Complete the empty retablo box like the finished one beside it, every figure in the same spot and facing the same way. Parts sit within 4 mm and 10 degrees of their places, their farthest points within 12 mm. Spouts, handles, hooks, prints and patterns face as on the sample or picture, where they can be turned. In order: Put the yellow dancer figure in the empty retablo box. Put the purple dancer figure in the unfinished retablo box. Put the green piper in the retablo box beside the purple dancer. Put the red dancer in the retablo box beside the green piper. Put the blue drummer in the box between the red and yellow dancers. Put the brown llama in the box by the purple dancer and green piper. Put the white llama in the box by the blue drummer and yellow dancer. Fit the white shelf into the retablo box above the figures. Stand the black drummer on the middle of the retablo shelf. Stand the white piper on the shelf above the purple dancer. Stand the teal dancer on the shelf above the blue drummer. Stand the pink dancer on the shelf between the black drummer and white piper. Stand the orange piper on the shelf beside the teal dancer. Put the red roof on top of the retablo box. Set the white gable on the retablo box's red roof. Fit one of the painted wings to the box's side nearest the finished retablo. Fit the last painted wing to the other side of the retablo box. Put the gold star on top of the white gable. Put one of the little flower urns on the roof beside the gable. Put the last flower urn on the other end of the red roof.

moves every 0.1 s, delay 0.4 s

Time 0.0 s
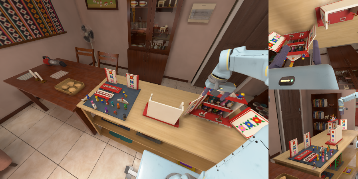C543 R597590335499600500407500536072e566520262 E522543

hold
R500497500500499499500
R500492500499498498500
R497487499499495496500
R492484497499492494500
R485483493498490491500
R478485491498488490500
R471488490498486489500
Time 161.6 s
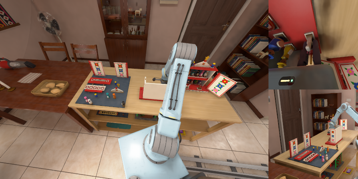C549 R568668399500600500511500599012e557552350 E481549

R500501500500500501507
R500501500500500500500
hold
R500497501
R500492501
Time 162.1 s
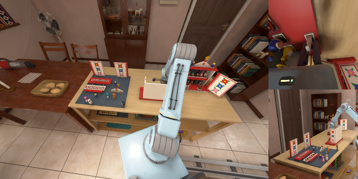C549 R568669399499600500511500599015e558553350 E481549

R500484501
R500476501
R501475500
R500481500
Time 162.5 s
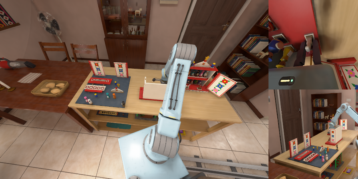C549 R568669399499600500511500599019e557553350 E481549

R500489500
R500495500
hold
hold
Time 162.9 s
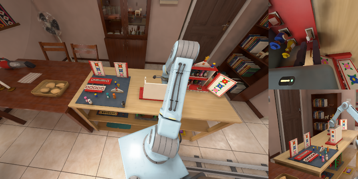C549 R568660400500600500511500599019e556548346 E481549

R497496500
R493490499
R486481498500499500500e494488489
R480474497500498500500
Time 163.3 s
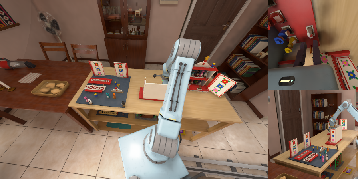C549 R568657400500600500511500599019e556546345 E481549

R474466497500496499500
R468461498501494499500
R466460498501491498500
R465461498502488498500
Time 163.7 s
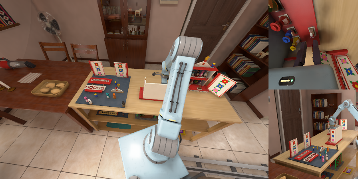C549 R564651399499600500510500600019e554543342 E481549

R463462500502486498500
R462463501502484497540
R458467501502483497540
R456471501502483497540
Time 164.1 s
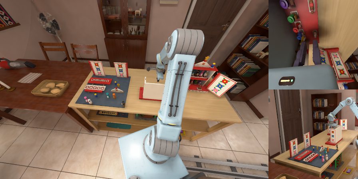C549 R550634398502600502499498600019e545535333 E481549

R453478501502482497539
R450484502502482497500
R449493502502483497500e486501501
R448500502503483497500
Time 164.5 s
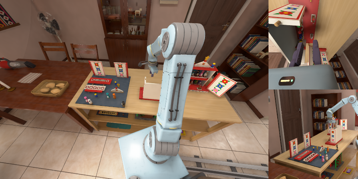C549 R532618398505600506474496597034e538528324 E481549

R447507502503483498500
R446512502502484498500
R449515502502484497500
R450518502502485497500
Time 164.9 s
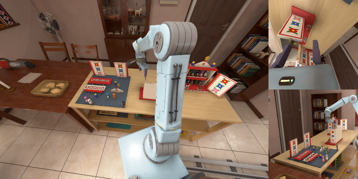C549 R510613398507599511449494586067e531527322 E481549

R450520501502485498500
R451523502502484498500
R453525501502485497500
R453526501503485498500e475520515
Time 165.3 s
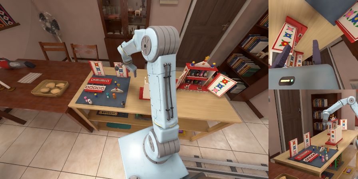C549 R488618398508598516429494570067e521531326 E481549

R454526501503486498500e475521515
R454527500502486498500
R453527499502486498500
R454527498502486498500
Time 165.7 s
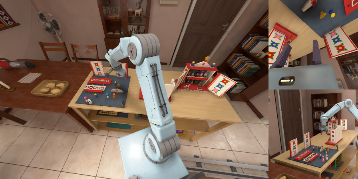C549 R466629399508597521415496552067e510538333 E481549

R454527498502487498500
R454527498502489498500
R454527497502490498500
R454527497501492499500
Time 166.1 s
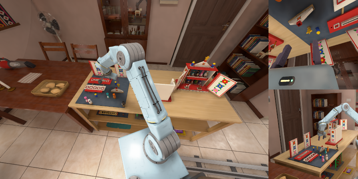C549 R445640398506597526405497532067e497548338 E481549

R455526497501494500500
R455526497501496500500
R460523497
R468519498500499500500
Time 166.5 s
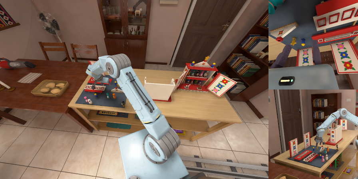C549 R425653397504596529401500516067e483561341 E481549

R480512499500499500500
R489506499
R495502500
R497501500
